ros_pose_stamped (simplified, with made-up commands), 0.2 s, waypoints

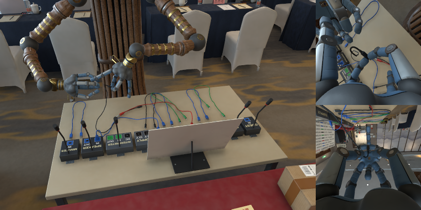R 522 -176 208, 2 99 -13, -68 10 73, 40, tips 0 -30 179, 30 0 179, 0 29 179, -29 0 179. L 523 -90 180, 1 -57 -82, -100 -1 0, 4, tips 0 11 162, 126 0 173, -1 -13 162, -121 0 176. Base. Camera 1773 -47 965, -79 15 -60, 19 98 0
right_pose: {position: {x: 0.5216, y: -0.1761, z: 0.2085}, orientation: {x: -0.267, y: 0.701, z: 0.614, w: 0.246}}
right_gripper: {position: 0.0400}
right_thumb: {thumb_x: 0.0000, thumb_y: -0.0301, thumb_z: 0.1787}
right_index: {index_x: 0.0298, index_y: -0.0001, index_z: 0.1789}
right_middle: {middle_x: 0.0004, middle_y: 0.0295, middle_z: 0.1789}
right_ring: {ring_x: -0.0293, ring_y: -0.0002, ring_z: 0.1789}
left_pose: {position: {x: 0.5230, y: -0.0902, z: 0.1802}, orientation: {x: 0.678, y: -0.672, z: 0.213, w: 0.210}}
left_gripper: {position: 0.0039}
left_thumb: {thumb_x: 0.0000, thumb_y: 0.0108, thumb_z: 0.1619}
left_index: {index_x: 0.1262, index_y: 0.0000, index_z: 0.1729}
left_middle: {middle_x: -0.0008, middle_y: -0.0128, middle_z: 0.1621}
left_ring: {ring_x: -0.1206, ring_y: 0.0002, ring_z: 0.1755}
base: {forward: 0.0000, left: 0.0000, turn_left: 0.000}

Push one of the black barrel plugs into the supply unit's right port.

right_pose: {position: {x: 0.5180, y: -0.1326, z: 0.2092}, orientation: {x: -0.210, y: 0.722, z: 0.616, w: 0.232}}
right_gripper: {position: 0.0476}
right_thumb: {thumb_x: 0.0000, thumb_y: -0.0339, thumb_z: 0.1787}
right_index: {index_x: 0.0338, index_y: -0.0001, index_z: 0.1789}
right_middle: {middle_x: 0.0004, middle_y: 0.0335, middle_z: 0.1789}
right_ring: {ring_x: -0.0342, ring_y: -0.0002, ring_z: 0.1789}
left_pose: {position: {x: 0.5219, y: -0.0909, z: 0.1801}, orientation: {x: 0.678, y: -0.672, z: 0.213, w: 0.210}}
left_gripper: {position: 0.0000}
left_thumb: {thumb_x: 0.0000, thumb_y: -0.0055, thumb_z: 0.1478}
left_index: {index_x: 0.1292, index_y: 0.0000, index_z: 0.1709}
left_middle: {middle_x: -0.0001, middle_y: 0.0127, middle_z: 0.1391}
left_ring: {ring_x: -0.1205, ring_y: 0.0002, ring_z: 0.1756}
base: {forward: 0.0001, left: 0.0003, turn_left: 0.000}
